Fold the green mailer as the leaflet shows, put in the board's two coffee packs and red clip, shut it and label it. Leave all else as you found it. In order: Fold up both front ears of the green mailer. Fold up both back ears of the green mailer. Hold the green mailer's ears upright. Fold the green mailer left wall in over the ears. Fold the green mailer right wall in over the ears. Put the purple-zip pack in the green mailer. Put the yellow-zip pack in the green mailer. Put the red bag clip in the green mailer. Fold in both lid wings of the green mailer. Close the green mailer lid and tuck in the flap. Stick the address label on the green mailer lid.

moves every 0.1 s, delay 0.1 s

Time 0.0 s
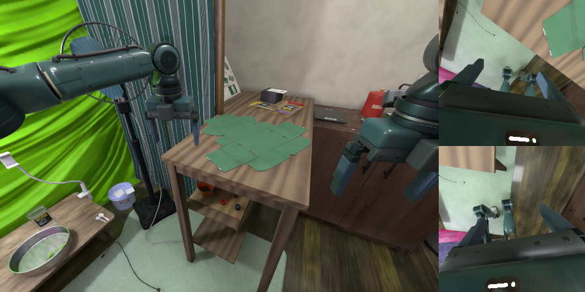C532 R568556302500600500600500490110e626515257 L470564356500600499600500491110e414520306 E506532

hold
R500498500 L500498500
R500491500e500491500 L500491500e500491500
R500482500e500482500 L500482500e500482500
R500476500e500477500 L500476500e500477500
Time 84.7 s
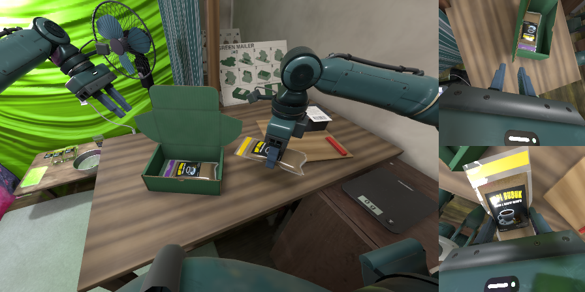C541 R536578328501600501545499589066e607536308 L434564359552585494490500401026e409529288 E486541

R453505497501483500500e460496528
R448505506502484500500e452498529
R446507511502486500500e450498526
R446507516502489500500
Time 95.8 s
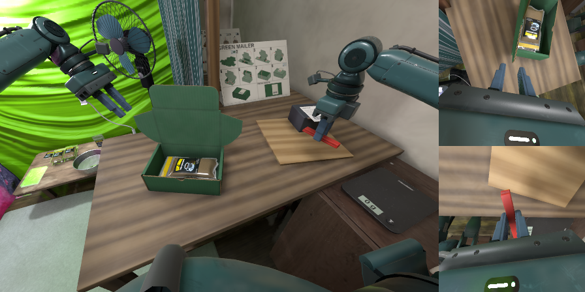C541 R572577347501600500578500563016e621537293 L434564359552585494490500401026e409529288 E486541

R453503470499483500500
R454502470499482500500
R454501470499482501500
R453501473500482501500
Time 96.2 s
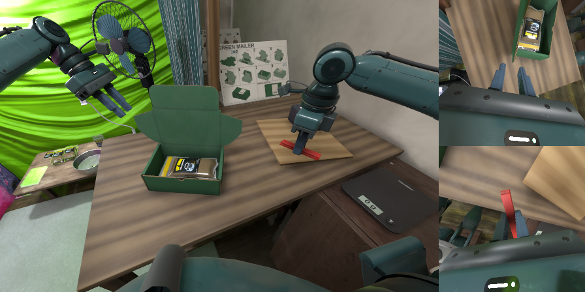C541 R552577334501600500559500581016e617536299 L434564359552585494490500401026e409529288 E486541

R451502478500483500500
R449504488501484500500e463495533
R447505499502484500500e457493533
R447505507502485500500
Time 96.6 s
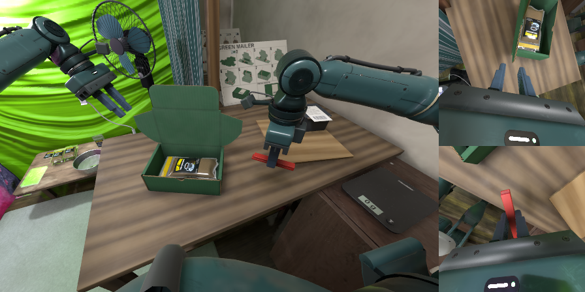C541 R532578325501600501537499593016e604535311 L434564359552585494490500401026e409529288 E486541

R447506511503486500500
R447507514503488500500
R448506516502491500500
R448506518501494500500
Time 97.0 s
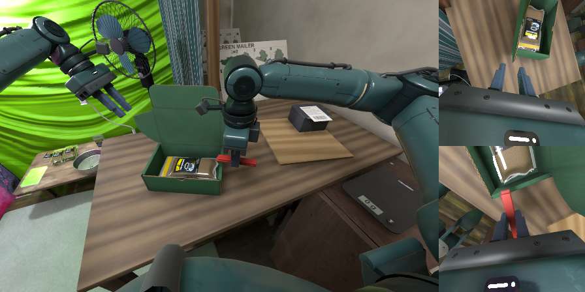C541 R509581328501600505517495598016e583534323 L434564359552585494490500401026e409529288 E486541

R448507520501496500500
R449507521501496500500e449500507
R449506520501496501500e450499503
R461505516502497501500
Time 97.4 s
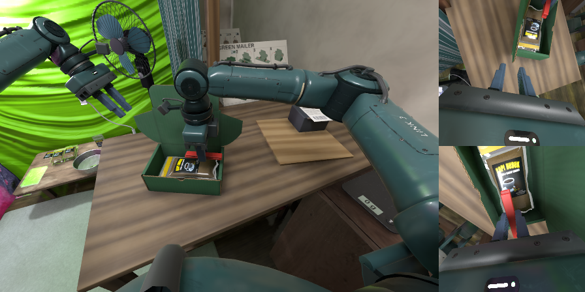C541 R487584336501600505509495599016e561535327 L434564359552585494490500401026e409529288 E486541

R481503509
hold
hold
hold
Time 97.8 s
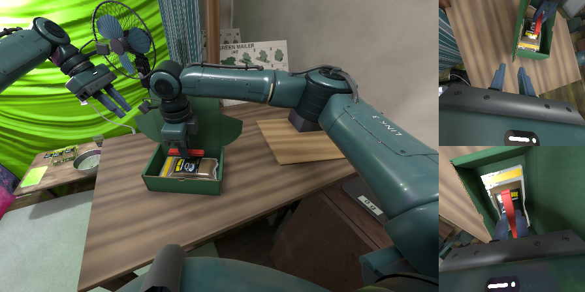C541 R476585340501600507507493600016e550535327 L434564359552585494490500401026e409529288 E486541

hold
R500512500
R500524500
R501526500
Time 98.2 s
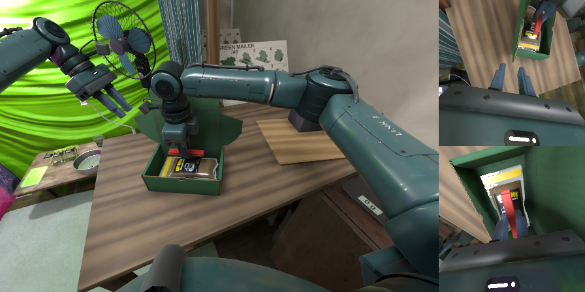C541 R476587340500600507507493600016e551536328 L434564360552585495490500401026e409529288 E486541

R500520500
R500513500
R500509500500500500514
hold
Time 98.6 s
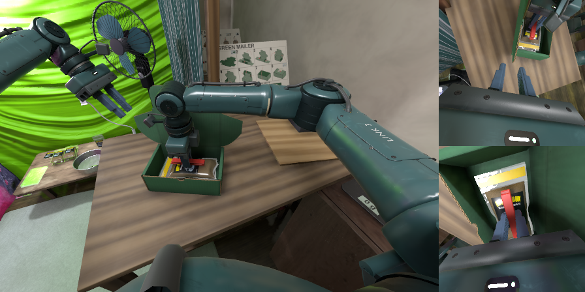C541 R476596340501600507507493600016e551541328 L434564359552585494490500401026e409529288 E486541

hold
R500500500
hold
hold
